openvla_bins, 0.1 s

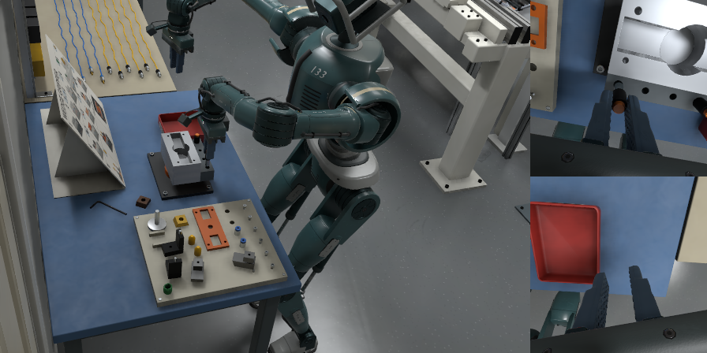R -277 -344 1871, -14 75 64, -60 -58 55, 24. L -157 -68 1671, -13 75 65, -34 -65 68, 15. Base. Camera 1155, 13 -75 -65

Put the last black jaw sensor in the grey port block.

128 128 128 128 128 128 55 128 129 129 128 129 127 1 128 128 128
